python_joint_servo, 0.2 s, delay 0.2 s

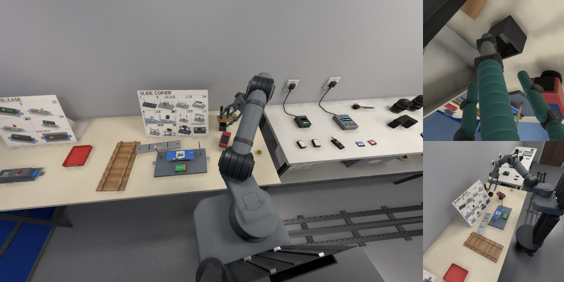R joints -5 41 55 71 11 83 -60, 642 -91 94, 16 55 -82, -24 -78 -57, 74. Torso joints 796. Base. Head -13 54. Camera 12 152 761, 58 -14 -80, -23 -97 0
arm.servo_j([-0.091, 0.707, 0.968, 1.245, 0.196, 1.451, -1.042])
arm.gripper.move(0.074)
torso.move(0.796)
base.move(0.000, 0.000, 0.000)
head.move(-0.233, 0.935)

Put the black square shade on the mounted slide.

arm.servo_j([-0.104, 0.718, 0.976, 1.252, 0.210, 1.427, -1.038])
